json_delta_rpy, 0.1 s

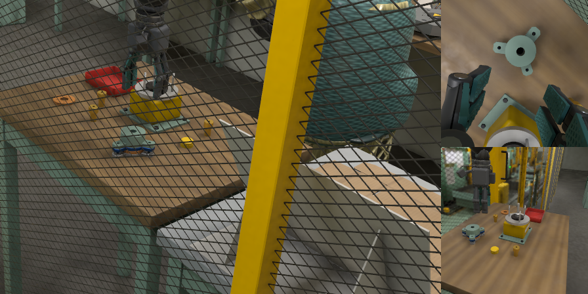R 809 -65 154, 1 0 -100, 29 -96 0, 68. Camera 1785 897 726, -71 -53 -46, -64 76 12

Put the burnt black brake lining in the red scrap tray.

{"arm": {"position": {"x": -15.5, "y": -11.3, "z": 9.4}, "rotation": {"roll": -0.1, "pitch": 0.1, "yaw": -2.0}}}
